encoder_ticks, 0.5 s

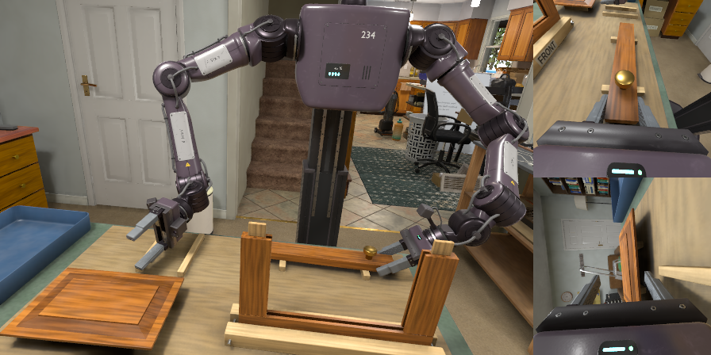R joints 44 61 -120 82 68 -40 -11, 503 -463 85, 92 -34 -21, -22 0 -97, 80. L joints 26 43 -54 80 -56 17 8, 408 85 35, -6 -81 -58, -100 7 0, 49. Torso joints 849. Base. Camera 1075 -174 495, -93 -4 -36, -6 100 5
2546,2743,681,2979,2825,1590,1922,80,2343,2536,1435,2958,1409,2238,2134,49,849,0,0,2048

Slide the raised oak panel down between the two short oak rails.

2553,2720,712,2911,2747,1605,1984,40,2342,2536,1436,2956,1409,2242,2132,39,849,0,0,2048
